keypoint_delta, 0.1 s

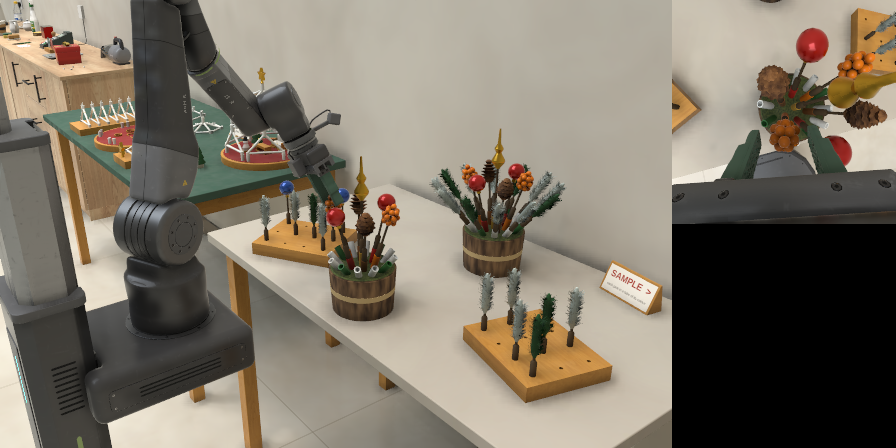R -24 510 1357, 42 91 -4, 44 -24 -86, 51. Base. Camera 756, -1 39 92, 100 3 0

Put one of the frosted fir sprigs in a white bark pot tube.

R492469527496499494487509515 B500500500
